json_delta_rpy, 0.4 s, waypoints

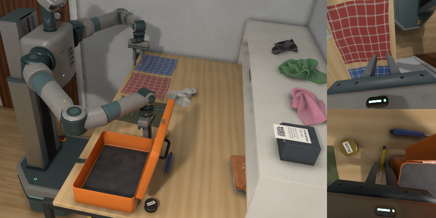R 652 -299 25, 9 -9 -99, -9 -99 8, 27. L 438 364 97, 0 0 -100, -100 0 0, 36. Base. Camera 875 -1472 1068, -11 81 -57, 98 18 6

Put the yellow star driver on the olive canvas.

{"right": {"position": {"x": 0.4, "y": 0.7, "z": -9.0}, "rotation": {"roll": 0.0, "pitch": -0.1, "yaw": 0.0}}, "left": {"position": {"x": -0.1, "y": 0.1, "z": 0.0}}, "base": {"forward": -0.1, "left": -0.2, "turn_left": 0.0}}
